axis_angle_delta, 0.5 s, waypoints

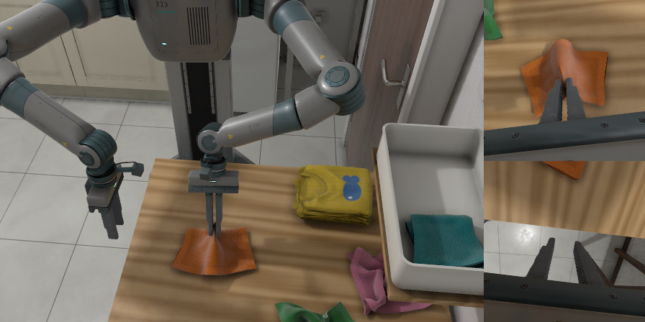R 658 -152 132, 13 0 -99, 99 -7 13, 37. L 626 99 78, 47 0 -88, -1 -100 0, 8. Base. Camera 1388 198 1184, -68 -2 -74, -2 100 -1

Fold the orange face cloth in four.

right position: 0.0 0.0 0.0
left position: 1.5 0.0 7.4; rotation: -0.01 1.00 0.00 15.5; gripper: 0.5
base: 0.0 0.0 0.0
